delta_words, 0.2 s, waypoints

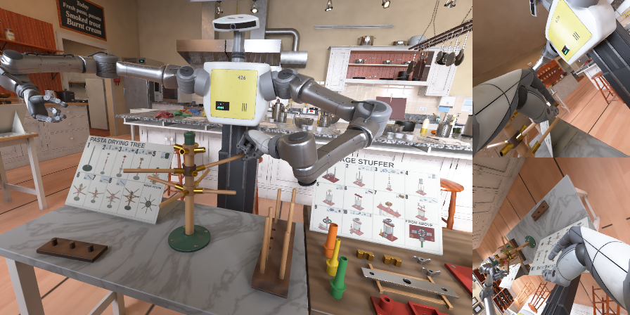R -633 91 824, 100 3 0, -3 95 -32, 13, tips 15 30 134, 17 71 136, 7 47 80, -11 43 71. L 34 196 729, -49 72 49, 48 70 -54, 0, tips 17 -41 134, 18 -63 135, 7 -48 68, -11 -47 60. Base. Camera 471, 2 27 96, 100 -6 0

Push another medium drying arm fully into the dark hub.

R near 1 ccw 1 open 1t500500500i500499500m500500500r500500500 L left 5 near 3 tipaway 0 open 1t502484494i502516494m500501501r500500500 B500500500
